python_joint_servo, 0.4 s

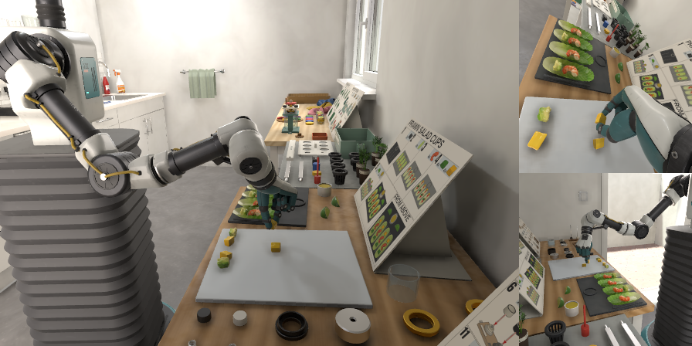R joints 37 14 77 43 -90 -51, 580 -252 64, 0 0 -100, 60 80 0, 7, tips 15 31 124, 15 61 125, 7 45 63, -10 42 56, -22 42 51. Torso joints 347. Base. Camera 550 -981 434, 0 95 -32, 100 -1 -2
arm.servo_j([0.647, 0.249, 1.345, 0.742, -1.567, -0.884])
arm.gripper.move(0.007)
arm.move_thumb(0.015, 0.031, 0.124)
arm.move_index(0.015, 0.061, 0.125)
arm.move_middle(0.007, 0.045, 0.063)
arm.move_ring(-0.010, 0.042, 0.056)
arm.move_little(-0.022, 0.042, 0.051)
torso.move(0.347)
base.move(0.000, 0.000, 0.000)

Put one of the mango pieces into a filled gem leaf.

arm.servo_j([0.713, 0.009, 1.276, 0.603, -1.664, -1.055])
arm.gripper.move(0.000)
arm.move_thumb(0.016, 0.042, 0.121)
arm.move_index(0.017, 0.050, 0.122)
arm.move_ring(-0.010, 0.041, 0.057)
arm.move_little(-0.021, 0.042, 0.051)
